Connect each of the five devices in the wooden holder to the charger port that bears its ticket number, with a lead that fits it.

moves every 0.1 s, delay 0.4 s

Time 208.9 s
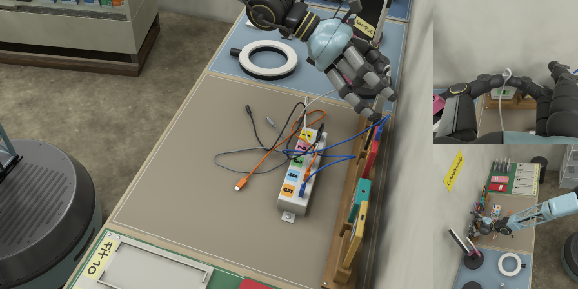C547 R585639426584537460460493409005t500484660i530594676m500512662r470594676e439543481

hold
R500500500
R500501500
R500502500
R500503500
R500503500
R500504499t500515490m500477485
R500505499t500517489m500473482
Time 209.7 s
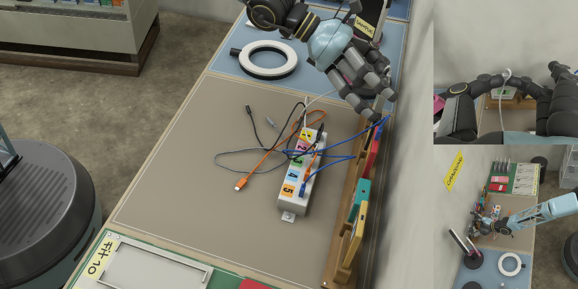C547 R585639426584537461460493409005t500484660i530594676m500512662r470594676e439543481

R500505499t500519487m500471479
R499506500t500521485m500468476
Rt500523483m500465472
R500500500500500500500t500524482m500464471
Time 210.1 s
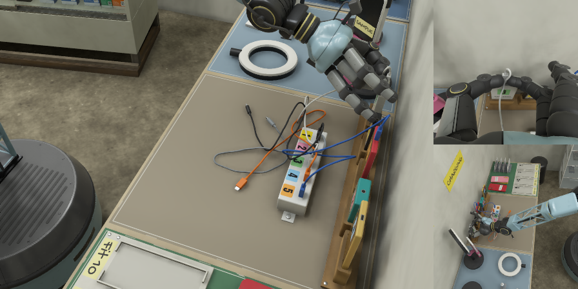C547 R585640426584537461460493409005t500484660i530594676m500512662r470594676e439544480

hold
hold
hold
R500501499
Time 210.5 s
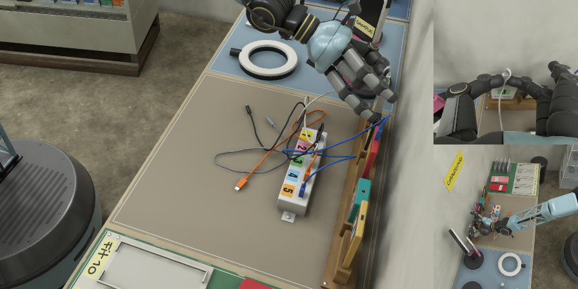C547 R585640426584537460460493409005t500484660i530594676m500512662r470594676e439544480

hold
hold
R500501499500500501500
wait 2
R500502499
hold
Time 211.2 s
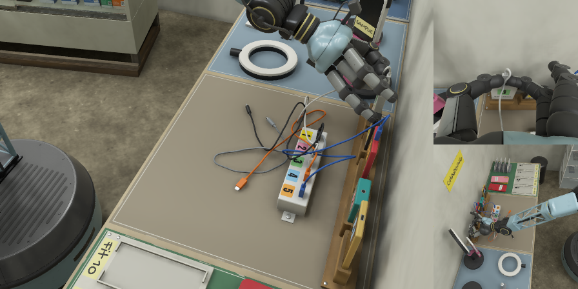C547 R585639426584537461460493409005t500484660i530594676m500512662r470594676e439543480

R500503499
R500504499
hold
R500505499
R500506499
hold
R501501500500500500500
R500501499
hold
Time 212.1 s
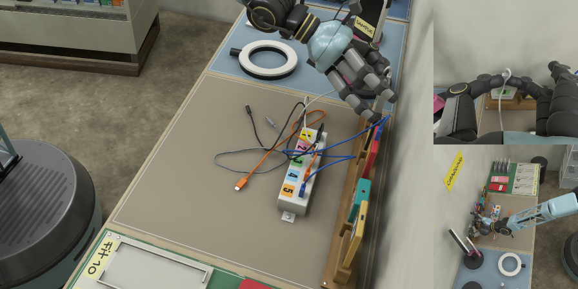C547 R585640426584537461460493409005t500484660i530594676m500512662r470594676e439544480

hold
R500501499
hold
R500501499500500501500
R500501499501500501500
R500502498
R500503498502501500500
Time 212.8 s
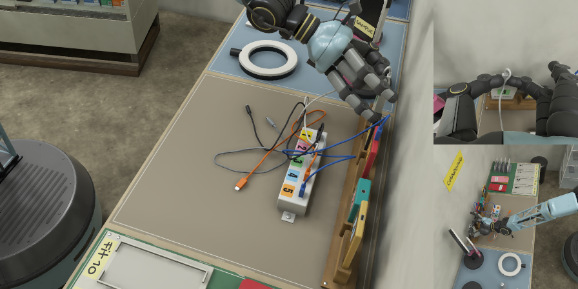C547 R585640426584537461460493409005t500484660i530594676m500512662r470594676e439544480

R500504498
R499505499
R499506499
R500507499
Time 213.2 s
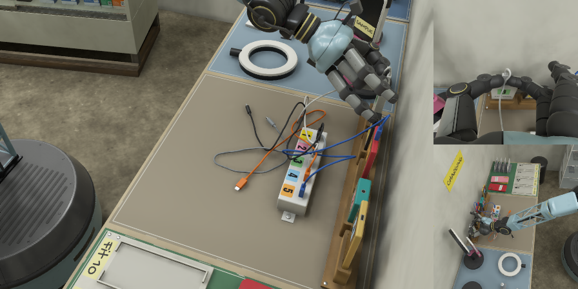C547 R585640426584538461460495409005t500484660i530594676m500512662r470594676e439543480

hold
R500508499
R500509499
R500510498
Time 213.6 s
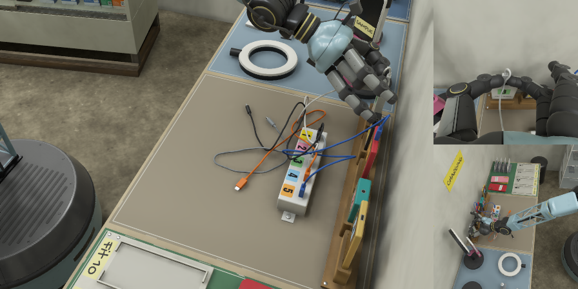C547 R585640426584538461460495409005t500484660i530594676m500512662r470595676e439544480

hold
R499510499
hold
R501501500500500500500
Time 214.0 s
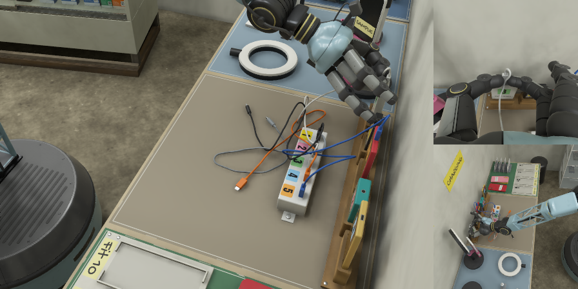C547 R585640426584537461460495409005t500484660i530594676m500512662r470595676e439544479

R501501499
hold
hold
hold
hold
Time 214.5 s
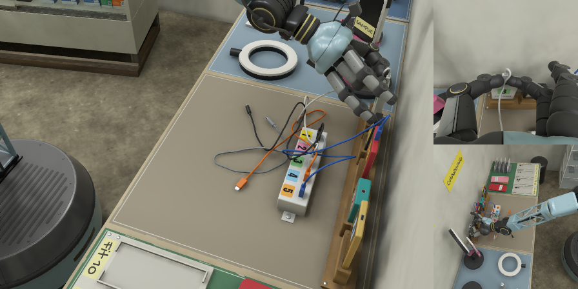C547 R585640426584537461460495409005t500484660i530594676m500512662r470595676e439544479

R500501499501500501500
R500502499
hold
R499504499
R499505499
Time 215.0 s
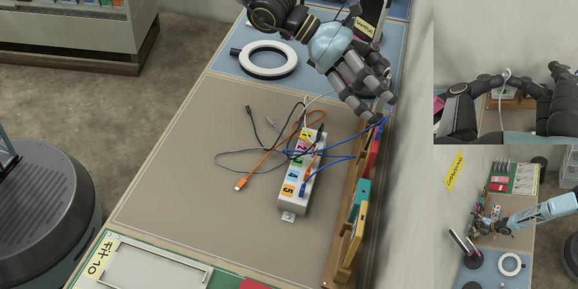C547 R585640426584538461460495409005t500484660i530594676m500512662r470595676e439544479

R500506499
R500507499
R499508499
R500509499
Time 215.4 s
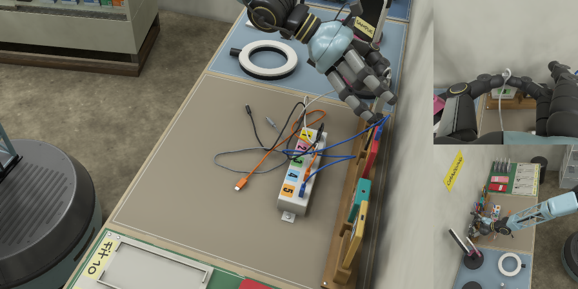C547 R585640426584538461460495409005t500484660i530594676m500512662r470595676e439543479

R500510498
R499511498
R499512498
R500513498
R500514499
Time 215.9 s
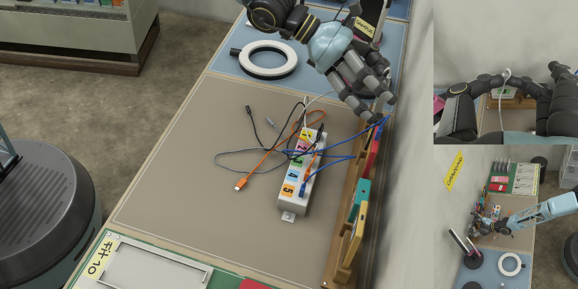C547 R585640426584538461460495409005t500484660i530594676m500512662r470595676e439544479

R500510499
R500507499500500500500
hold
hold
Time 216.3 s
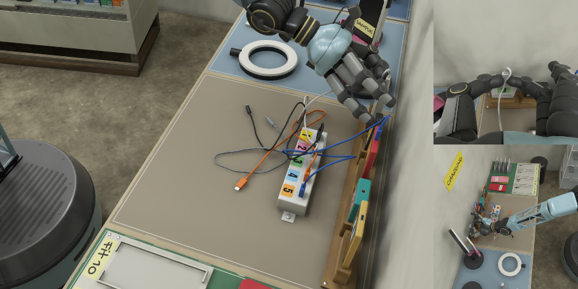C547 R585642426584538461459496409005t500484660i530594676m500512662r470595676e439545479

R500504499t500523483i500502499m500466473r500501500
R500502499t500515489i500512494m500477483r500509496
R500501499t500503495i500522487m500495494r500515492
Rt500497498i500522487m500504498r500522486
Ri500516489m500505498r500520486
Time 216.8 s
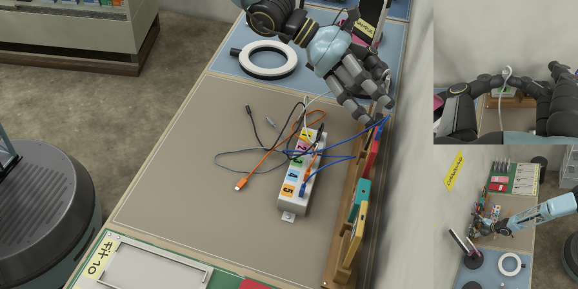C547 R585642426584538461459496409005t500484660i530594676m500512662r470595676e439545479

Rt500496499i500511492m500505499r500515489
R500500500501500500500i500507494m500503500r500508493
Rt500497500
R500500500500500500500m500499501
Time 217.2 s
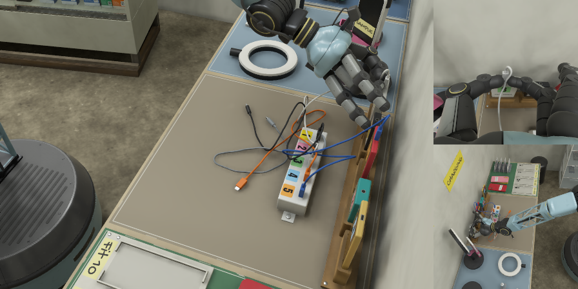C547 R585643426584538461459496409007t500484658i530616664m500513660r470613666e439545478

hold
R498499501t500494501m500504500
R495497501t500490501m500507500
R490492503
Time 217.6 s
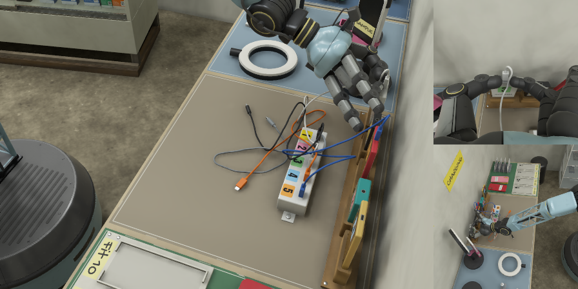C547 R585643426584539461459497409014t500481657i530624657m500517660r470624657e439544478

R483487504t500497500
R474484502t500501500
R466483498
R459486490500499502500
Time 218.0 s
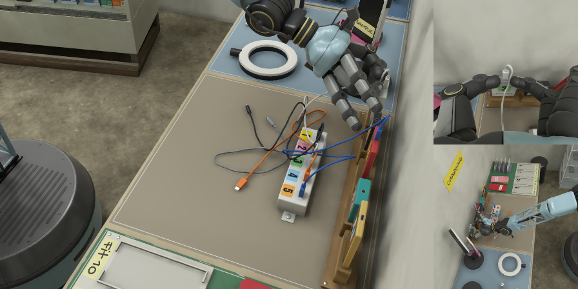C547 R583641427584538461459496409026t500473658i530625657m500522660r470625657e438542478

R455490483500498504500e480462480
R454494476501496506500e478463471
R455499474501493510500
R457501471501491512500
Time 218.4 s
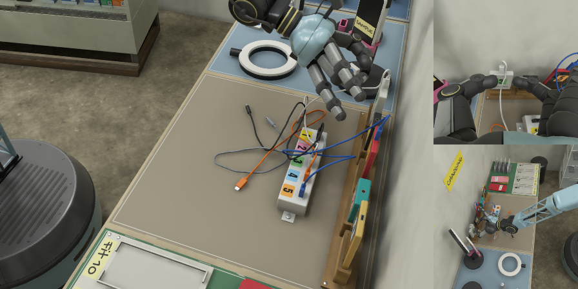C547 R571635427584538461459496409027t500474657i530625657m500524660r470625657e431527476

R459503471501490513500
R462505472501490513500e476477454
R465506474501491512500e478483457
R468508476501492512500e478488454
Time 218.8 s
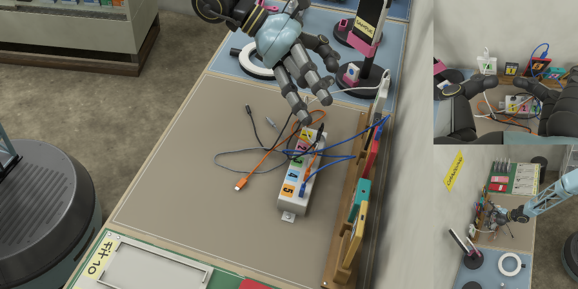C547 R552634418582547467467492406027t500474658i530625657m500524660r470625657e421512461

R470510476501492511500e478492451
R472512477501492511500e478497449
R473514478501492511500
R474517479501492511500
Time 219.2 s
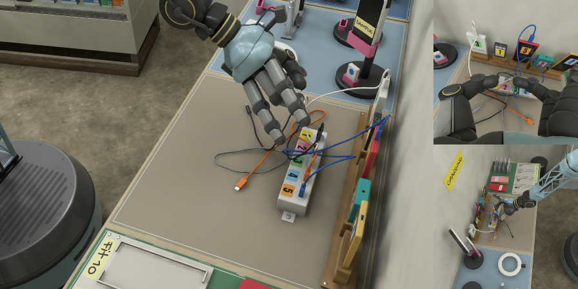C547 R534637406575563479482489402027t500474658i530625657m500524660r470625657e412505444

R475521479501492512500
R477525480501491512500
R478532481501490513500
R481538483501490513500
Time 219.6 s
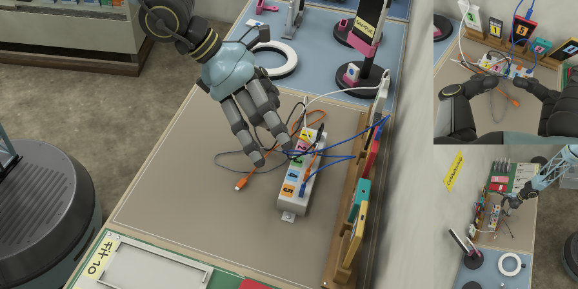C547 R524642398568572486493487401027t500474658i530625657m500524660r470625657e403504424

R487540489501491513500
R492536493501492510500
R495526496501495507500
R497515497500498504500
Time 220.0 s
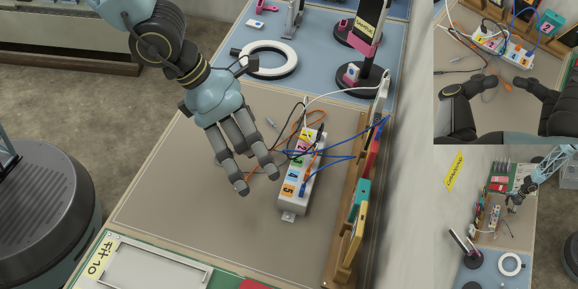C547 R513655391555584495509489401027t500474658i530625657m500524660r470625657e397513404

R500506500500499502500
hold
hold
hold
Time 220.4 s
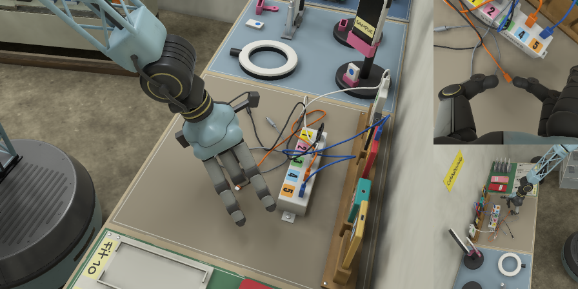C547 R510668388543590501519492402027t500474658i530625657m500524660r470625657e399523396

hold
hold
R500501500
R500504499
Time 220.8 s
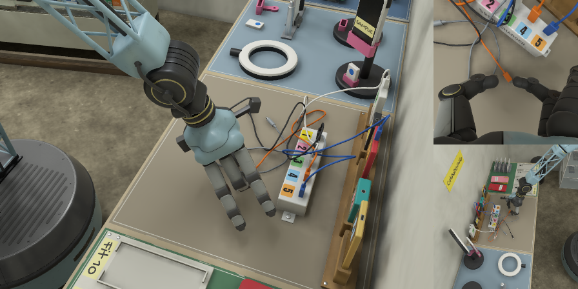C547 R510669388542591501520492402027t500474658i530625657m500524660r470625657e399524395

R500505498
R500505497
R501505497
R501505498
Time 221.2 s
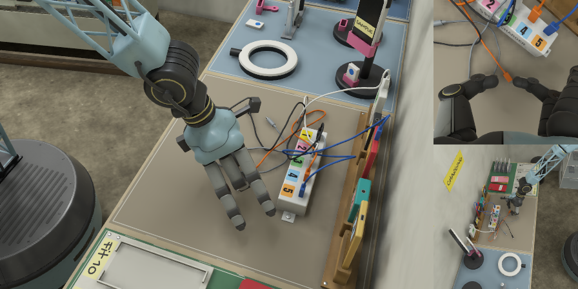C547 R510670388542591501520492402027t500474658i530625657m500524660r470625657e399524395

R501505498
R500505498
R500506498
R500506499
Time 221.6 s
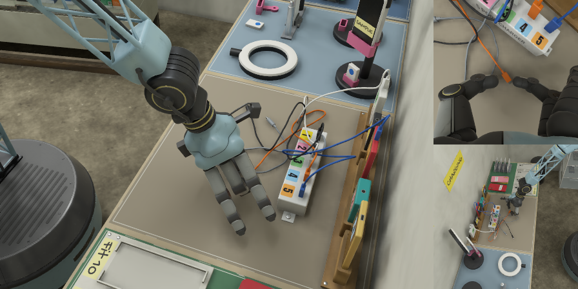C547 R510672387542591501520492402027t500474658i530625657m500524660r470625657e400526394

R500505500
R500505500
R499505500
R499506500
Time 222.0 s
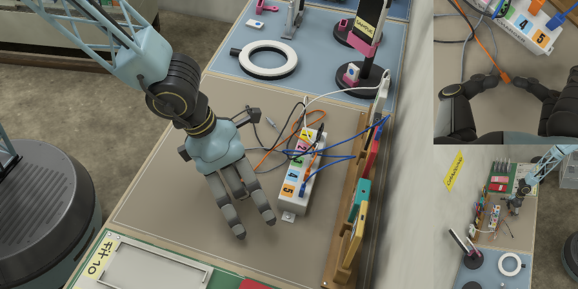C547 R510675386542591501520492402027t500474658i530625657m500524660r470625657e401528394

R500505500
R500499500
hold
Rt500500501
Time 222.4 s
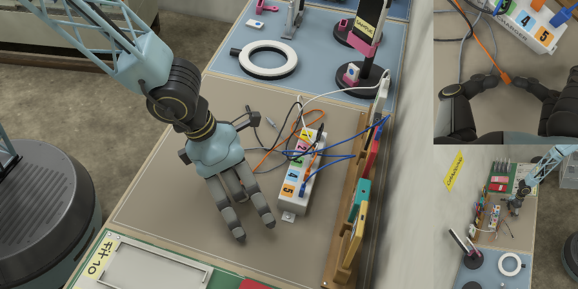C547 R510677386542591501520492402026t500474657i530625657m500524660r470625657e402529394

R500500500
hold
hold
Rt500502500m500498500
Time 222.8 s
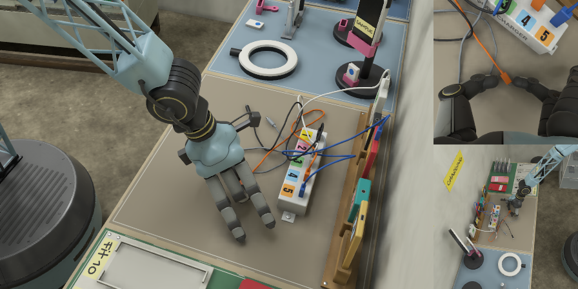C547 R510677386542591501520492402026t500474658i530625657m500524660r470625657e402529394

Rt500505500m500495500
Rm500495500
Rt500504500m500495500
Rt500503500m500495500
Rt500499500m500499500
Rt500501499i500497502m500496498r500498502
Rt500502498i500493506m500495497r500495504
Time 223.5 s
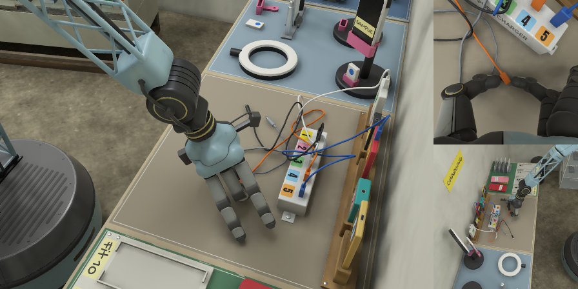C547 R510677386542591501520492402018t500478658i530625657m500519660r470625657e402529394

Ri500493506m500496498r500493506
Rt500502499i500492506m500497499r500492506
Rt500502500i500492506r500492506
Ri500492506r500492506
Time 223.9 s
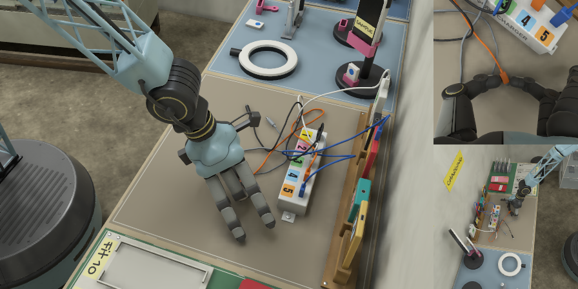C547 R510677386542591501520492402011t500480657i530621660m500514658r470622659e402529394

Ri500492505m500498500r500492505
Rt500502499i500492505r500492505
R499500501i500492505m500497499r500492505
R497499501t500502499i500492505r500492505
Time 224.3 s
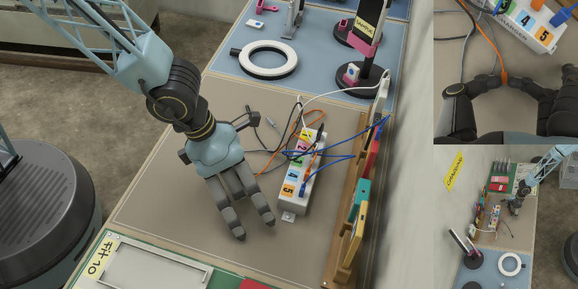C547 R510676386542591501520491402008t500481657i530613666m500513658r470617663e402529394

R491497501t500503499i500492504m500496498
R483496501r500493505
R475497500t500504499i500496502m500494498r500494504
R470498500t500505499i500497501r500494504
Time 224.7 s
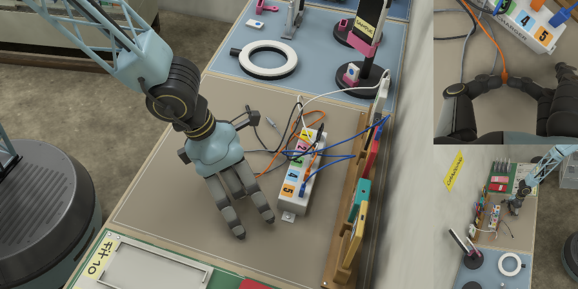C547 R509676386542591500520491402007t500482657i530602673m500512658r470612666e402528395

R468500500r500493504
R468501500t500505498m500493497r500493504
R471502500r500493504
R477504501t500505497m500492496r500493504
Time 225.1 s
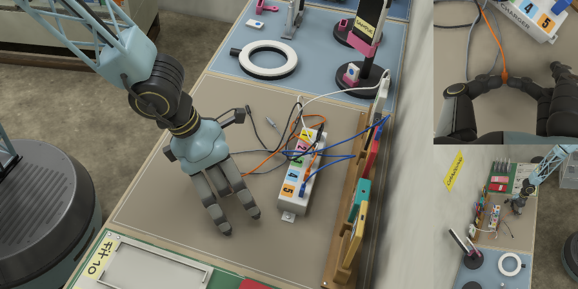C547 R498674387543591501520491402006t500482658i530596676m500512659r470606670e397522394

R484506501
R491507500
R495506500
hold
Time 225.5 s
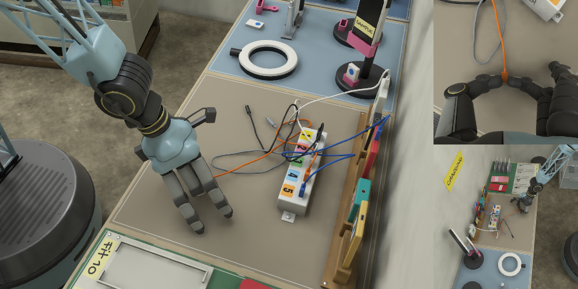C547 R488675387543590500520491402006t500483658i530595676m500512660r470604671e392517395

hold
hold
R500500500500500500500
hold
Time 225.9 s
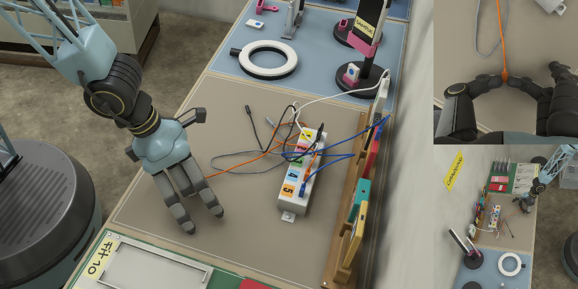C547 R486675387543590499521489403006t500483658i530595676m500512660r470605671e392516396

Rr500492504
hold
hold
hold
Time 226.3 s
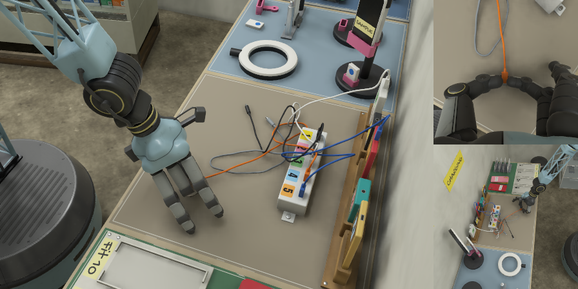C547 R486675387543590498521487403006t500483658i530595676m500512660r470601673e393515398

hold
R500500500500500500500
hold
hold
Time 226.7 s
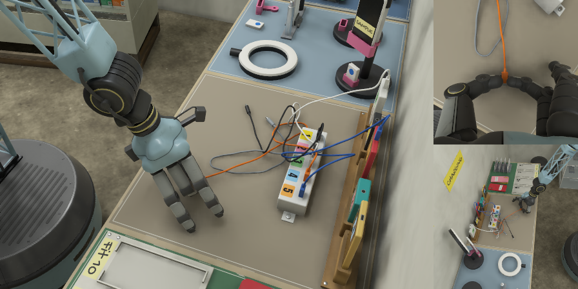C547 R486675386543590498521488403006t500483658i530595676m500512660r470600673e393515398

hold
hold
R500500500500500500500
hold
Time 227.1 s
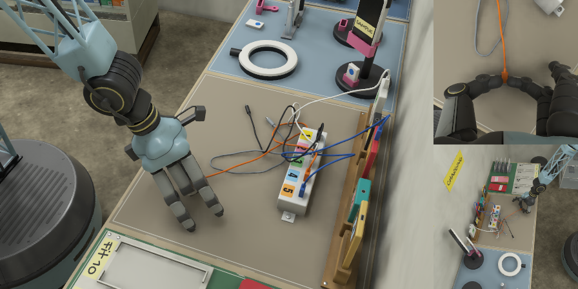C547 R486675386543590497521487403006t500483658i530595676m500512660r470598674e394515399

hold
hold
Rt500505498
Rt500502499m500496498r500499501
